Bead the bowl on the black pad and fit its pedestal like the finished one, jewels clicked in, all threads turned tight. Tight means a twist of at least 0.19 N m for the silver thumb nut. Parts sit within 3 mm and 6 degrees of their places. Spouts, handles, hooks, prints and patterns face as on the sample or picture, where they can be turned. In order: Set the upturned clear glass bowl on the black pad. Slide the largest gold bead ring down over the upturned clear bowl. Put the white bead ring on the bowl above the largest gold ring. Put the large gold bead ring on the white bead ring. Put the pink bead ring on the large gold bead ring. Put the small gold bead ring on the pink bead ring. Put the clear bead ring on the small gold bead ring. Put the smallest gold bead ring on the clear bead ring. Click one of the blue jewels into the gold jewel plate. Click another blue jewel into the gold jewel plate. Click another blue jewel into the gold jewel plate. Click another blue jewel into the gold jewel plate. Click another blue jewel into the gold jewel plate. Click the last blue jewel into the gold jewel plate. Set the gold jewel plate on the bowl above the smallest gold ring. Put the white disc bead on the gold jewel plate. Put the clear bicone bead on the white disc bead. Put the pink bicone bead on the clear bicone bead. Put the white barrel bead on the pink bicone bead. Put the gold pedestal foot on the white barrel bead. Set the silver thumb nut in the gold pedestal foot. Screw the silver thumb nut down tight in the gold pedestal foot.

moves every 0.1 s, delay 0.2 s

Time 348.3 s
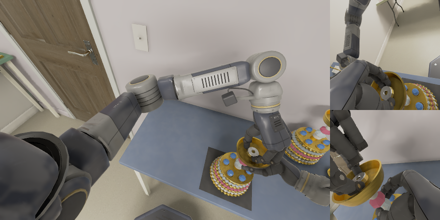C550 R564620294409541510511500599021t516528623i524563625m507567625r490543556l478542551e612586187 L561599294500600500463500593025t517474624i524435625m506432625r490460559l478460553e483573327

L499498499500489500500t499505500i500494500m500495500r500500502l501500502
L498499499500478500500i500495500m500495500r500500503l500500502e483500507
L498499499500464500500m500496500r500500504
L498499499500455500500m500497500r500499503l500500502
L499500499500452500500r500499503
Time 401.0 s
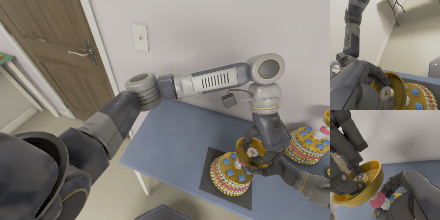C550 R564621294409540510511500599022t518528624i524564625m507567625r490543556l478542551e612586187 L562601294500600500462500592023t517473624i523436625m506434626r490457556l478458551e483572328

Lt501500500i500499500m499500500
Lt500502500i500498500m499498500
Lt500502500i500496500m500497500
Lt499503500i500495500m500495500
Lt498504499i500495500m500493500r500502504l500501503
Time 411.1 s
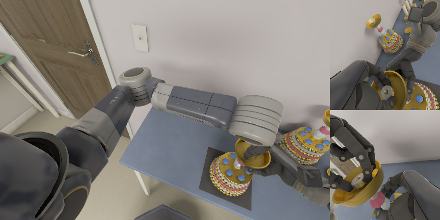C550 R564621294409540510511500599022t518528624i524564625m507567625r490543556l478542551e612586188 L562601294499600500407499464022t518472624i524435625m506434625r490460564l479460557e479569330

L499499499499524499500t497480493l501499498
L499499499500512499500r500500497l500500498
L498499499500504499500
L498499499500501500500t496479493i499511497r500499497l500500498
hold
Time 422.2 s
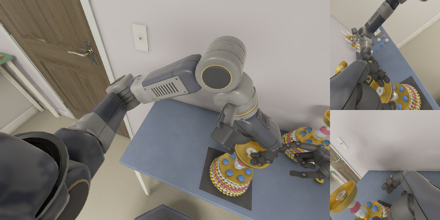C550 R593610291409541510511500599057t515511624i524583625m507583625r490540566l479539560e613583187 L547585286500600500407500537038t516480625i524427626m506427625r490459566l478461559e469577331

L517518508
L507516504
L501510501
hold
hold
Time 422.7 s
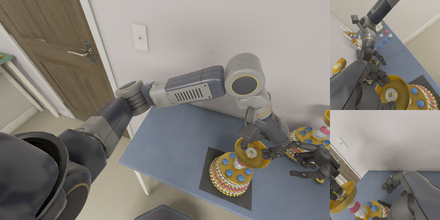C550 R593610291409541510511500599057t515511624i524583625m507583625r490540566l479539560e612583186 L561596293500600500407500537038t516480625i524427626m506427626r490459566l478461560e474581329

hold
L499503500
L499506501
L499507501
L499507501
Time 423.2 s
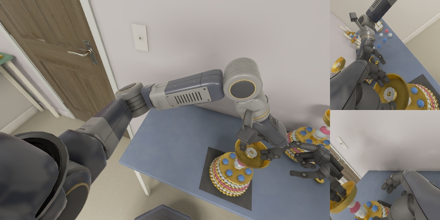C550 R593610291409541510511500599057t515511624i524583625m507583625r490540566l479539560e612583186 L561598293500600500407500537038t516480625i524427626m506427626r490459566l478461560e473582329

L499504500
hold
Lt499495500i500506500m500504500
Lt499494500m500505500
Lt500494500i500507500m500505500
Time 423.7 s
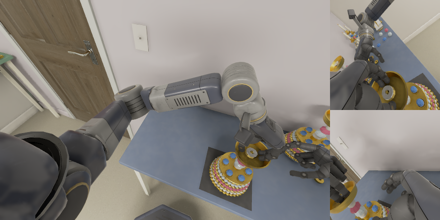C550 R593609291409541510511500599057t515511624i524583625m507583625r490540566l479539560e613583186 L561600294500600500407500536037t516480625i524427626m506428625r490459566l478461560e473584328

Lt500495500i500507500m500505500
Lt500499500i500507500m500505500
Lt500498499i500503499m500501499
Lt501489497i499506498m500504498r500500499l501500499
Lt502479494i498509497m499507497r500500497l501500497
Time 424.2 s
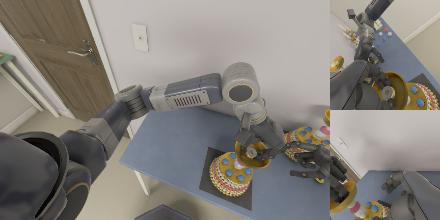C550 R593610291409541510511500599057t515511624i524583625m507583625r490540566l479539560e612583186 L561600294500600500407500537025t515475625i524435627m506434626r490459566l478461560e473584328

L498500500500501500500t502475492i498512496m499510496
L498499499500504500500r500500497
L498499499500507500500i498513496m500511496r500500497l501500498
L499499499500509500500i498514496l501499498
L499499499500509500500r500500497l500500498
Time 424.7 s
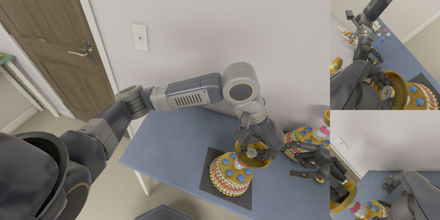C550 R593609291409541510511500599057t515511624i524583625m507583625r490540566l479539560e612583186 L561600294500600500408500540022t515472624i524435626m506434625r490460562l479461557e473584328

L498499499500509500500m500509497l500500498
L498499499500509499500r500499497l500500498
L498499499500506499500
L498499499500502500500t498477492r500499498l500499498
hold
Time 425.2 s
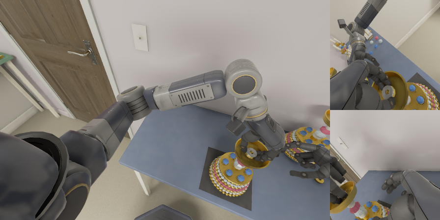C550 R593610291409541510511500599057t515511624i524583625m507583625r490540566l479539560e612583186 L561600294500600500416501554022t518472624i524434626m506435625r490459558l479460553e474584328

hold
L498499499500504500500t497478493m500509496r500499499l500499499
L498499499500508500500
L499499500500508500500e504495500
L499499500500505500500t496483495i498511497m501507498
L498499500501503500500t499494499i499503499m500502499
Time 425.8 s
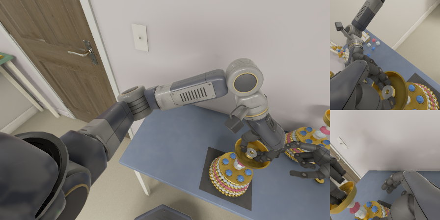C550 R593610291409541510511500599057t515511624i524583625m507583625r490540566l479539560e612583186 L561600294500600500420500560022t518472624i524435626m505435625r490458556l478458551e475584327

L498499499t500501500i500499500m500499500
Lt500502500i500498500m500498500
Lt500503500i500497500m500497500
Lt500504500i500496500m500496500
Lt498506500i500493500m500492500r500500503l500500503
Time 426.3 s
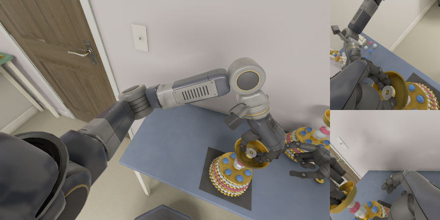C550 R593610291409541510511500599057t515511624i524583625m507583625r490540566l479539560e612583186 L561600294500600500423500564026t518474625i524433626m505434625r490458556l478458551e476583328

Lt498504500i500495499m501495500r500501504l500501504
Lt497502500m501496500r500502507l501503504
Lm501496501l501502504
Li500501500r500501504l500500503
Li500501500m501496501l500500503
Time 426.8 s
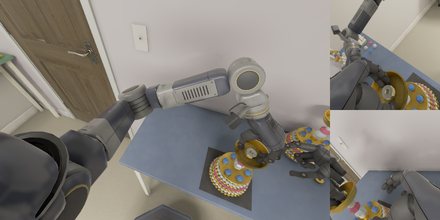C550 R593610291409541510511500599057t515511624i524583625m507583625r490540566l479539560e612583186 L561600294500600500423500564037t516480625i524426625m506429625r490459561l478460555e476583328

Lm500495501r500500502
hold
Lm500495501l500500501
hold
L499499499
L499491499500498500500
L498482499500497500500
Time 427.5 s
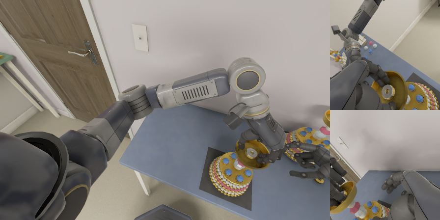C550 R593610291409541510511500599057t515511624i524583625m507583625r490540566l479539560e613583186 L561600294500600500423500564038t515480625i524427625m506427625r490460566l478461559e476583328

L494478498500497500500m500501500
L488478496500497500500t500504500i500495500m500498499
L476480494t500512500i500488500m500491499
L465482491e480496507
L459483490
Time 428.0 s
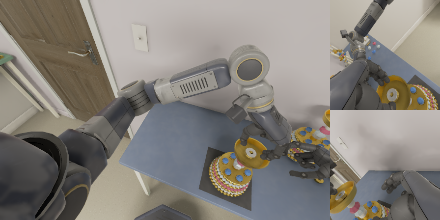C550 R593610291409541510511500599057t515511624i524583625m507583625r490540566l479539560e612583187 L559592293500600500420500560041t515481625i524426625m507424626r490460566l478461559e475579329

L458483489
L459483489
L462484490
L469487492
L478491494
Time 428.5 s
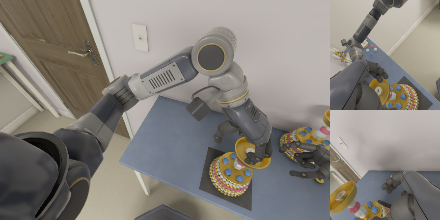C550 R593610291409541510511500599057t515511624i524583625m507583625r490540566l479539560e613583186 L538582288500600500420500560062t515492625i524415625m507415625r490460566l478461559e464578332

L488495497
hold
hold
L499500499
hold
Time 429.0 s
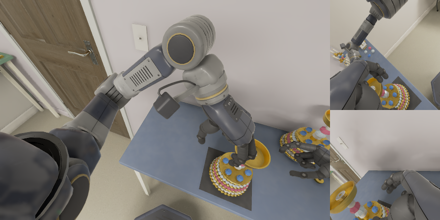C550 R593610291409541510511500599057t515511624i524583625m507583625r490540566l479539560e613583187 L528578286500600500420500560062t515492625i524415625m507415625r490460566l478461559e459577333

hold
hold
hold
hold
hold
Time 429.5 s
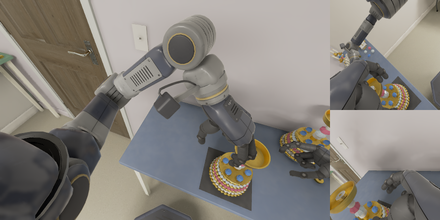C550 R593610291409541510511500599057t515511624i524583625m507583625r490540566l479539560e613583187 L528578286500600500420500560062t515492625i524415625m507415625r490460566l478461559e459577333

hold
hold
hold
